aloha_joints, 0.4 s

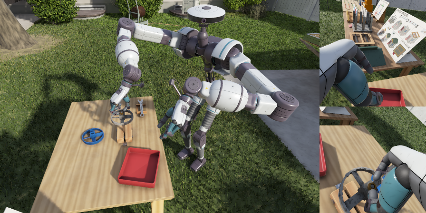R joints 131 27 -117 101 65 -59 85, 784 0 1066, 0 2 -100, 100 1 0, 13, tips 24 35 133, 26 82 135, 9 54 92. L joints 91 69 -62 120 40 -79 122, 758 360 1170, 55 -34 -76, -52 -86 1, 34, tips 21 -20 153, 22 -95 154, 8 -54 93. Torso joints 492. Base. Camera 1174 859 1786, -51 -63 -59, -78 62 1
[1.588, 1.204, -1.090, 2.088, 0.702, -1.382, 2.124, 0.28, 0.021, -0.020, 0.153, 0.022, -0.095, 0.154, 0.008, -0.054, 0.093, 2.285, 0.466, -2.041, 1.762, 1.137, -1.038, 1.477, 0.11, 0.024, 0.035, 0.133, 0.026, 0.082, 0.135, 0.009, 0.054, 0.092, 0.492, 0.000, 0.000, 0.000]

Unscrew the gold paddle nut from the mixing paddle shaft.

[1.589, 1.204, -1.090, 2.089, 0.703, -1.382, 2.124, 0.29, 0.022, -0.020, 0.153, 0.022, -0.095, 0.154, 0.008, -0.054, 0.094, 2.262, 0.254, -2.026, 1.588, 1.339, -1.564, 2.193, 0.11, 0.024, 0.035, 0.133, 0.026, 0.082, 0.135, 0.009, 0.054, 0.093, 0.492, 0.000, 0.000, 0.000]
